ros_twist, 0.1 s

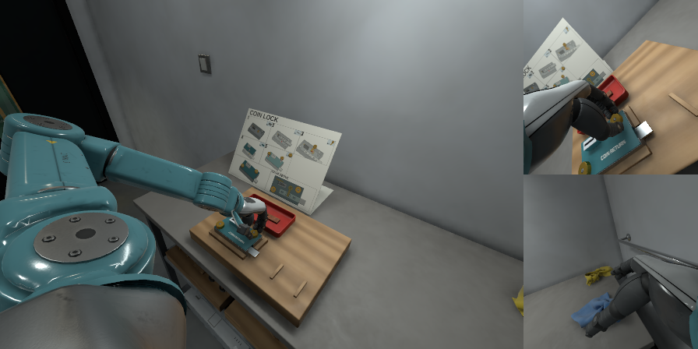R 425 -269 226, 36 77 -53, 92 -38 6, 96, tips 15 -12 123, 21 106 124, 4 106 125. L 361 444 85, 0 0 -100, -97 -26 0, 17, tips 17 -31 124, 23 -63 125, 6 -63 125. Base. Head 55 34. Camera 124 72 570, 48 68 -55, 82 -58 0

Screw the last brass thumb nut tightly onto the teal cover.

right_twist: {linear: {x: 0.000, y: 0.000, z: 0.000}, angular: {x: 0.00, y: 0.00, z: 0.00}}
right_gripper: {position: 0.096}
right_thumb: {thumb_x: 0.000, thumb_y: 0.000, thumb_z: 0.000}
right_index: {index_x: 0.000, index_y: 0.000, index_z: 0.000}
right_middle: {middle_x: 0.000, middle_y: 0.000, middle_z: 0.000}
left_twist: {linear: {x: -0.003, y: -0.001, z: 0.000}, angular: {x: 0.00, y: 0.00, z: 0.13}}
left_gripper: {position: 0.004}
left_thumb: {thumb_x: 0.024, thumb_y: 0.037, thumb_z: 0.010}
left_index: {index_x: 0.001, index_y: -0.026, index_z: 0.004}
left_middle: {middle_x: 0.000, middle_y: -0.025, middle_z: 0.004}
cmd_vel: {linear: {x: 0.000, y: 0.000}, angular: {z: 0.00}}
head: {pan: 0.00, tilt: 0.00}
